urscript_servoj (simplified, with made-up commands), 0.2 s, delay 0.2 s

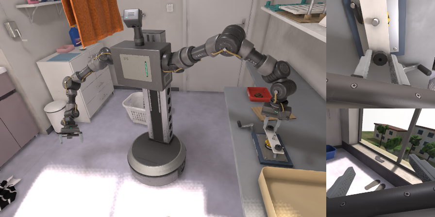R joints 35 56 -87 80 30 35 -142, 538 -302 707, 60 80 -7, 74 -53 41, 110. L joints -38 132 -71 78 33 42 -59, 247 799 905, 1 0 -100, -11 -99 0, 35. Torso joints 632. Base. Camera 1077 644 1514, -74 -37 -56, -41 91 -7
right: servoj([0.6043, 0.9816, -1.5131, 1.3923, 0.5246, 0.6138, -2.4744])
right: rq_move(0)
left: servoj([-0.6682, 2.3099, -1.2461, 1.3633, 0.5806, 0.7344, -1.0328])
left: rq_move(173)
set_torso([0.632])
set_base([0.000, 0.000, 0.0000])

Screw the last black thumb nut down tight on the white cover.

right: servoj([0.6058, 0.9839, -1.5138, 1.3966, 0.5234, 0.6112, -2.4753])
left: servoj([-0.5188, 2.2868, -1.1377, 1.3947, 0.2499, 0.7751, -0.2442])
set_base([0.000, 0.000, -0.0002])
